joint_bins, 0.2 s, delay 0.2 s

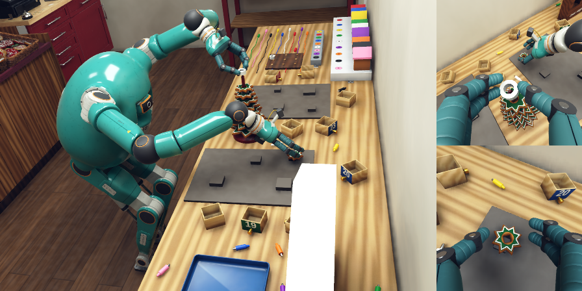R joints 94 61 -43 73 -114 58 -88, 787 -264 60, 70 20 -68, 41 -90 16, 55, tips 0 -37 145, 12 36 146, -12 36 147. L joints 135 38 -61 90 -114 83 -48, 599 -101 271, 70 -32 -64, -56 -80 -22, 21, tips 0 20 146, 12 -17 146, -12 -19 147. Torso joints 348. Base. Camera 920 -1399 866, -27 79 -56, 96 23 -14

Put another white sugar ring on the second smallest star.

125 128 127 129 127 125 129 113 128 128 128 128 128 128 128 128 128 122 129 125 135 123 125 133 37 128 128 128 128 128 128 128 128 128 128 128 128 128
